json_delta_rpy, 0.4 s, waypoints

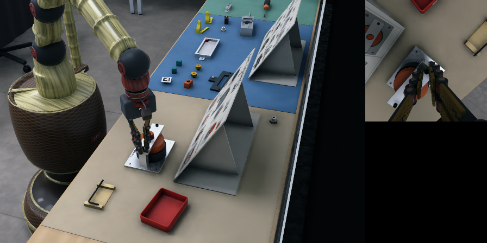R 643 -245 94, 0 0 -100, -58 -82 0, 12. Base. Camera 1273 -1042 933, -42 68 -60, 86 51 -2

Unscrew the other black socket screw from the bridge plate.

{"arm": {"position": {"x": -0.6, "y": 0.9, "z": 17.9}, "rotation": {"roll": 0.0, "pitch": 0.1, "yaw": -3.8}, "grip": 0.11}}
